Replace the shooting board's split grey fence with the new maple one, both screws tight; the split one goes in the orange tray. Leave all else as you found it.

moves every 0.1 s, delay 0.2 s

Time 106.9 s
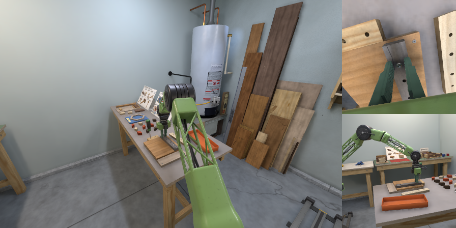C523 R486662499500600500584500554023e509545399

hold
hold
hold
R500499500
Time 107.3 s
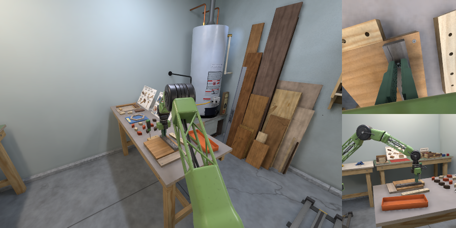C523 R486662499500600500584500554010e509545399

R500491500
R501482501
R506478505
R512481512
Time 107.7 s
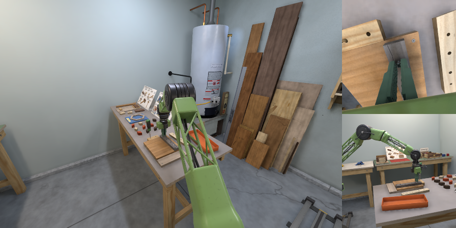C523 R486659499500600500584500554010e510544399

R522488521
R530496529
R533506532
R531512530
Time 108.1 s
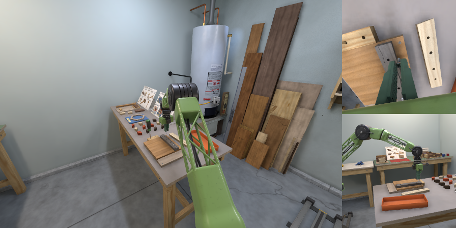C523 R493652506500600500584500554010e513545400

R524517524
R516520516
R508513507
R502503502
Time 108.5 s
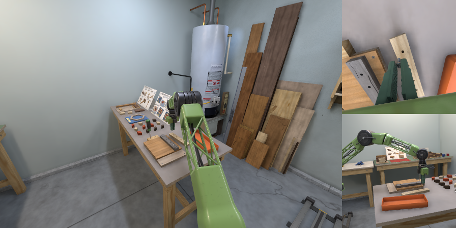C523 R505658517500600499584501554010e520556409

hold
R500501500
R500502500
R500506500
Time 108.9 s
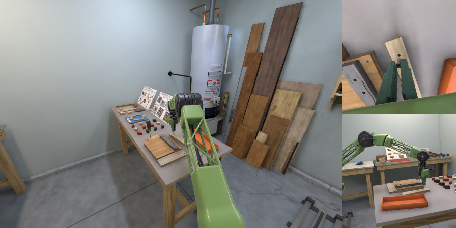C523 R506660518500600500584500554010e521558410

R499512500
R499513500
R500511500
R500512500
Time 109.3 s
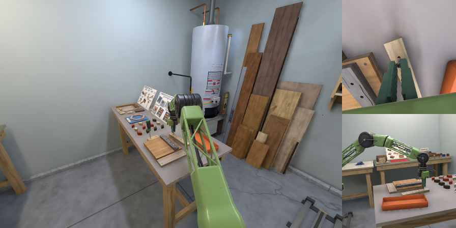C523 R506664518500600500584500554010e521560411

R500514500
R500509500
hold
hold
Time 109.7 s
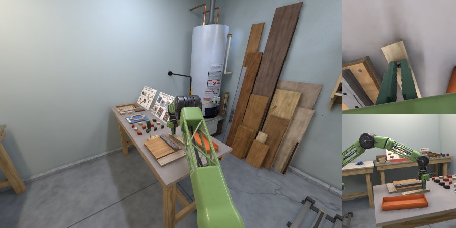C523 R506669518500600500584500554010e521562412

R500501500
R500500500500500500512
R500500500
hold
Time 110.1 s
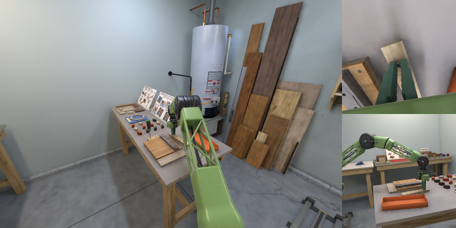C523 R506669518500600500584500554010e521562413

hold
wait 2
R500489495
R500478488
R500473476
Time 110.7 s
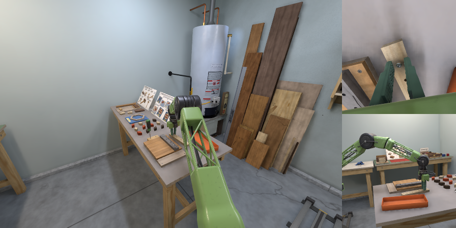C523 R506669518500600500584500554022e521562413

R500477465
R500480458
R500484454
R500490453
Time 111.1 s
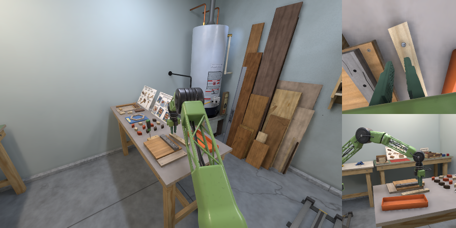C523 R506660508500600500584500554022e521549404

R500492452
R500496452
R500500453
R500507459
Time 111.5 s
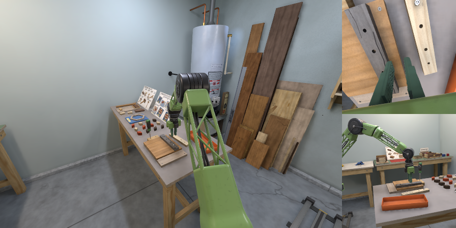C523 R506654487500600501584500554022e522531390

R500513467
R500518481
R500517492
R500511498
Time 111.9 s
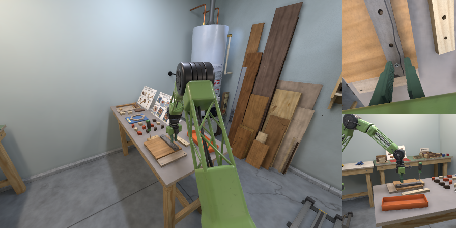C523 R506657469500600500584500554022e522522380

R500502499
hold
hold
R500500500500500500478
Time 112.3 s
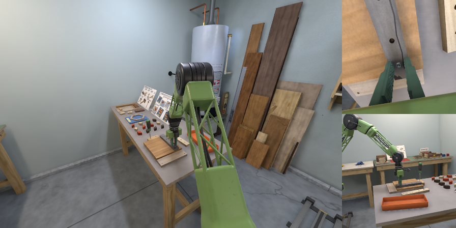C523 R506662467500600500584500554022e521523381

hold
hold
hold
R500498500
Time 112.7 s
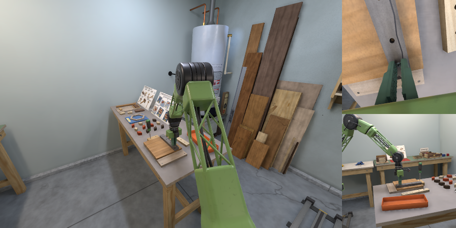C523 R506662467500600500584500554010e521523381

R500490500
R501481501
R507478507
R515482514
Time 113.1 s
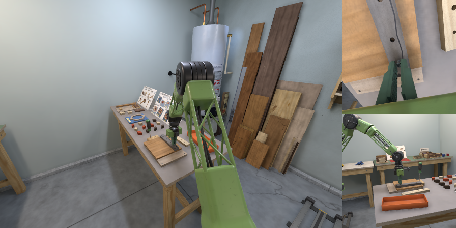C523 R506659467500600500584500554009e521522380

R525490523
R533497531
R536506534
R535511532
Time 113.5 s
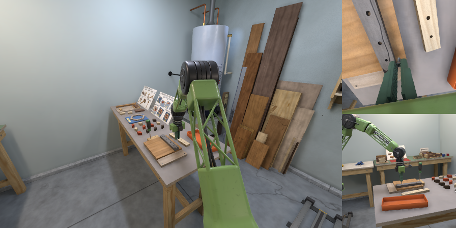C523 R515652475500600500584500554009e526521380

R528517525
R518520517
R509513509
hold
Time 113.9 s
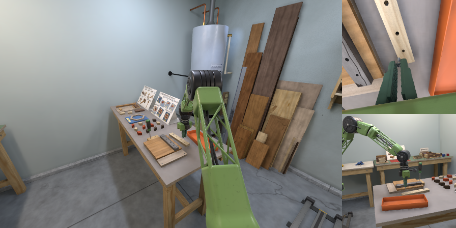C523 R528658487500600499584501554009e534530390

hold
hold
R499507500
R499512500
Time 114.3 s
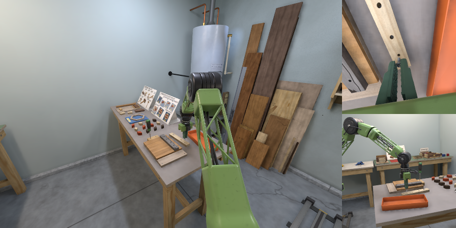C523 R530660489500600500584500554009e535533392

R500513500
R500511499
R500513500
R500514500
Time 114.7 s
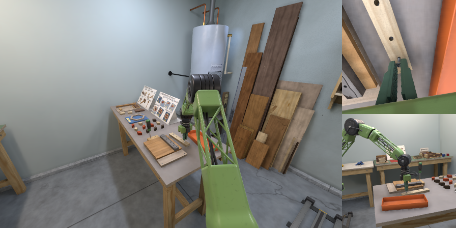C523 R530664489500600500584500554009e535535394

R500508500
R500502500
hold
hold
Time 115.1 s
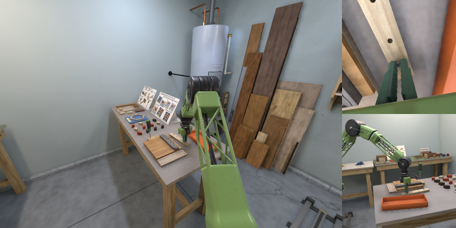C523 R530669489500600500584500554009e535537396

R500501500500500500513
hold
R500500500
hold
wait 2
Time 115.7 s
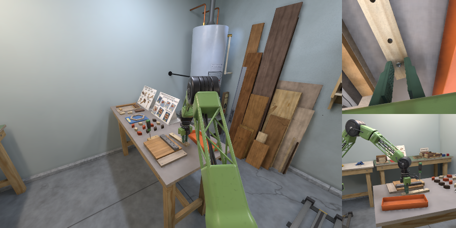C523 R530669489500600500584500554022e535537396

R497486500
R493473499500500500534
R483468496
R472472495
R462480493
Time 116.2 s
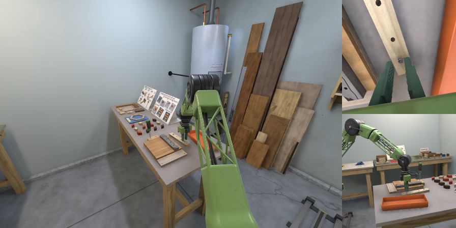C523 R528663488500600500584500554025e534534394

R455490492
R453500492
R456507492
R466514494
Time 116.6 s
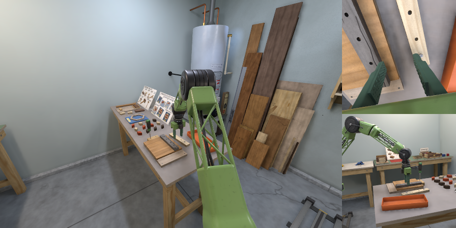C523 R512654486500600500584500554056e525529388

R477519496
R489521499
R497519500
R500512500
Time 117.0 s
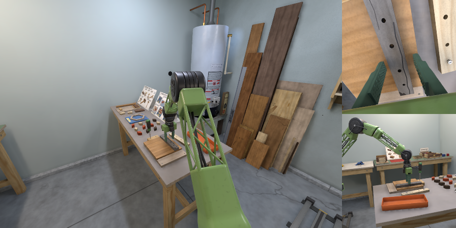C523 R497660483500600500584500554056e516532389

hold
hold
hold
R500500500500500500460
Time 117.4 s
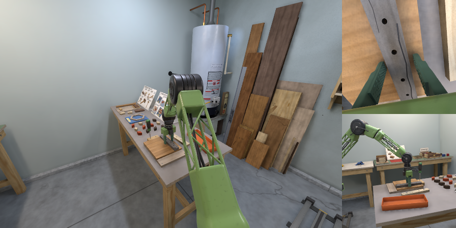C523 R496665483500600500584500554056e515534391

R500500500500500500460
R500500500500500500460
R500500500500500500460
R500498500
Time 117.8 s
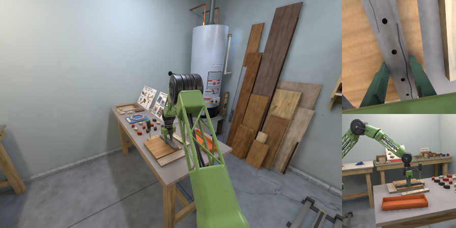C523 R496665483500600500584500554040e515534391

R502491500
R505483501
R516480503500501500500
R528481505500502500500
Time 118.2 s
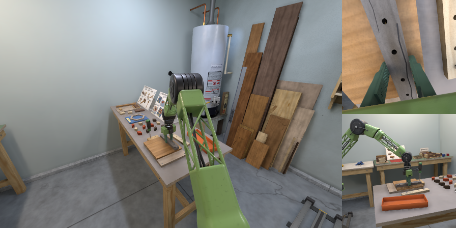C523 R496662483500600500584500554040e515533390

R538485507500503500500
R544490508500504500500
R547495509500504500500
R547497509500503500500
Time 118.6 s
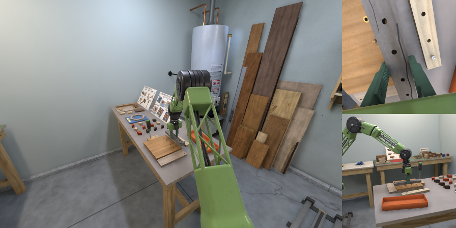C523 R510655485500600500586500551039e522530389

R547498508500503499500
R548500508500503499500
R548501509500503500500
R547502509500504500500
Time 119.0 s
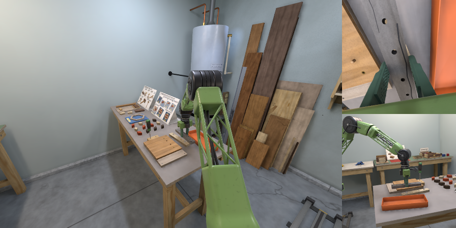C523 R531654489500600500589500546039e534530390

R547503509500504500500
R547505509500503500500
R546509508500503499500
R541511507500503499500
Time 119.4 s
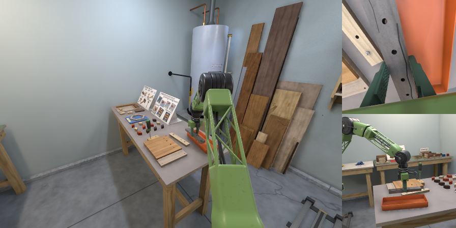C523 R552655493500600500591501542039e546533393

R525507505501502500500
hold
hold
hold
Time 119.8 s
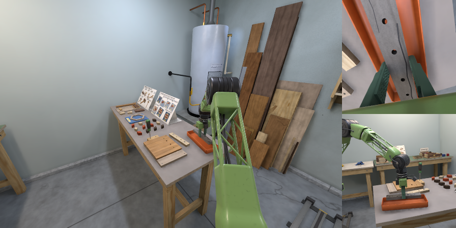C523 R567659495500600500592500538039e556538396

R500516500
R499530501500501500500
R499531501
R500521500500500500511
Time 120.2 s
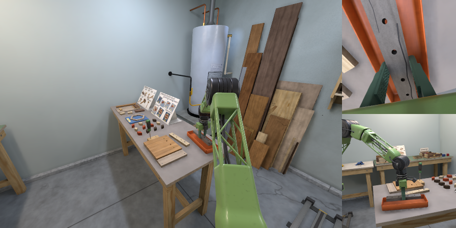C523 R566664495500600500592500538040e556538397

R500511500
hold
hold
R500500500
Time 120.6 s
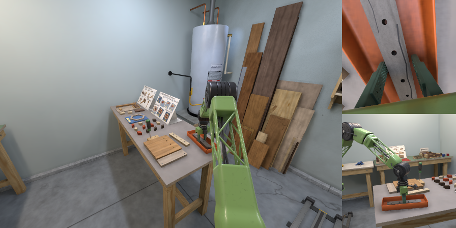C523 R566672495500600500593500538051e556543400

hold
hold
R498484500
R494469501500499500508
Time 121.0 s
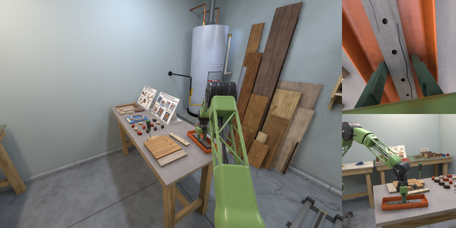C523 R566672495500600500593500538051e556543401

R483468502500497500500
R471479505500495500500
R461487507500494500500
R456492507500493500500
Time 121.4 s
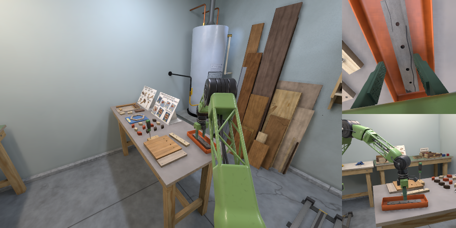C523 R561661496500600500591500541059e554539397

R453499508500493500500
R453501508500493500500
R453504507500493500500
R454509507500493500500
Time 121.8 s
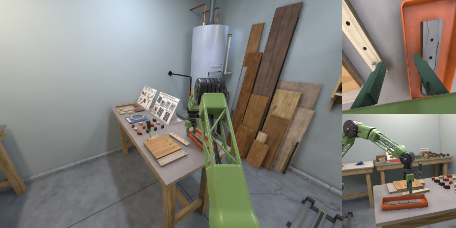C523 R541658500500600500587500550059e543539398

R457515507500492500500
R463519506500493500500
R479513504500496500500
R494504501
